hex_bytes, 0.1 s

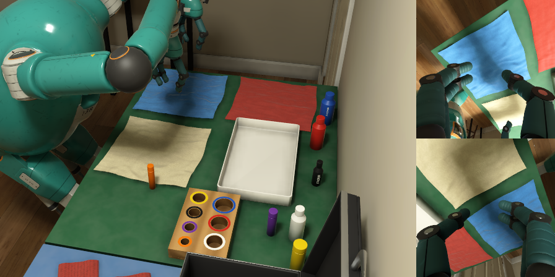R -107 708 1157, 0 100 -2, -73 1 68, 46, tips 0 -34 145, 12 29 146, -12 29 146. L -55 689 1368, 0 100 0, 73 0 -69, 47, tips 0 35 145, 12 -29 146, -12 -29 146. Base. Camera 847, 0 62 79, 100 0 0

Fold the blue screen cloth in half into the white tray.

79483F8477F27ED745A3C8007C28148008478148008478148307D98697FE801736A3C8008408148007B58148007B5814800800800
